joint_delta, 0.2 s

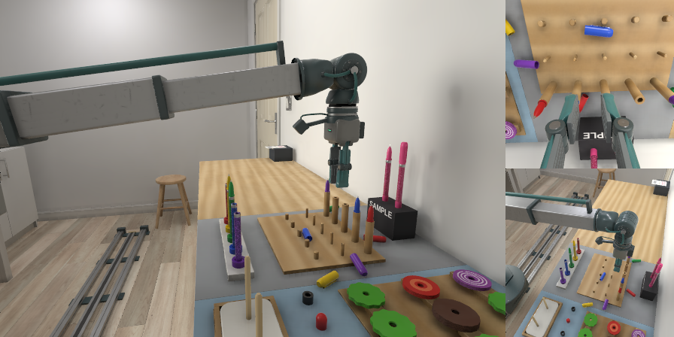R joints 1 97 240 242 0 -97 -2, 984 -18 973, 0 0 -100, -2 100 0, 24. Torso joints 596. Base. Camera 701 -599 1141, 15 96 -22, 99 -15 -2

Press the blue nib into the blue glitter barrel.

R512492516516500511489500
